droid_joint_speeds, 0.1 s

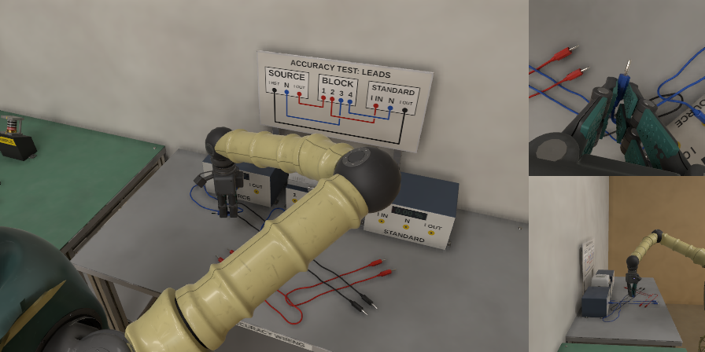R joints 116 35 61 112 -74 -71 -47, 671 -81 108, -1 1 -100, 90 43 0, 11. Torso joints 642. Base. Camera -144 -604 975, 71 35 -61, 42 -91 -4

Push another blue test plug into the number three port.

[0.16, 0.33, -0.28, -0.04, 0.02, 0.04, 1.37, 1.00, 0.005, 0.000, 0.000, 0.00]
